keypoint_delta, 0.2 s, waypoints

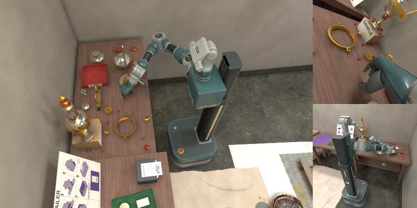R -197 1368 896, -7 99 9, -77 1 -64, 18, tips 15 24 125, 15 70 126, 6 43 74, -10 40 66, -22 40 59. Base. Camera 2165, 0 86 52, 100 0 0

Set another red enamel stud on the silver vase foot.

R471506456504500503494500501t500501500i500500500m500500499r499500500l500500500 B500500500
